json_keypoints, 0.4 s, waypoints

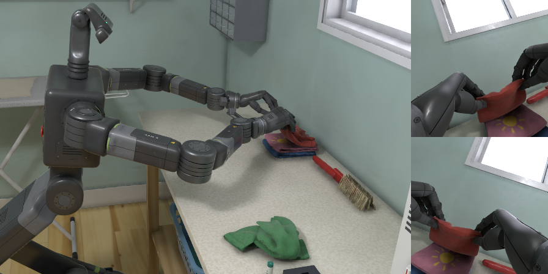R 729 -46 986, 69 42 -59, 65 0 76, 3, tips 15 37 126, 22 57 126, 4 53 127, -13 47 122, -28 49 110. L 728 72 985, 69 -42 -59, -65 0 -76, 2, tips 15 -35 126, 22 -53 126, 3 -52 126, -13 -47 122, -28 -49 109. Base. Camera 62 -1540 1638, 22 89 -40, 97 -23 3
{"right": {"points": [645.7, -95.8, 1057.2, 721.1, -45.7, 977.6, 736.1, -45.8, 995.1], "thumb": [15.2, 36.8, 126.0], "index": [22.0, 56.6, 126.3], "middle": [4.0, 53.2, 127.2], "ring": [-12.8, 47.4, 121.9], "little": [-27.9, 48.8, 109.6]}, "left": {"points": [645.3, 122.9, 1055.6, 720.9, 72.2, 976.7, 735.3, 72.3, 993.6], "thumb": [14.8, -35.1, 126.1], "index": [21.7, -52.7, 126.3], "middle": [3.3, -51.9, 126.4], "ring": [-12.9, -46.6, 121.8], "little": [-28.0, -48.9, 109.2]}, "base": [0.0, 0.0, 0.000]}

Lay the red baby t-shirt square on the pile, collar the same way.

{"right": {"points": [629.3, -94.9, 1035.3, 709.2, -45.0, 960.3, 721.5, -45.0, 976.1], "thumb": [17.2, 60.8, 117.0], "index": [20.5, 44.5, 122.0], "middle": [4.6, 44.5, 123.1], "ring": [-12.8, 47.3, 121.9], "little": [-27.8, 48.8, 109.6]}, "left": {"points": [629.7, 123.0, 1034.2, 709.9, 72.6, 959.9, 722.1, 72.6, 975.7], "thumb": [17.0, -60.6, 117.2], "index": [19.8, -38.9, 121.2], "middle": [4.1, -45.9, 123.3], "ring": [-12.9, -46.5, 121.8], "little": [-27.7, -49.5, 109.2]}, "base": [0.2, 0.0, 0.000]}
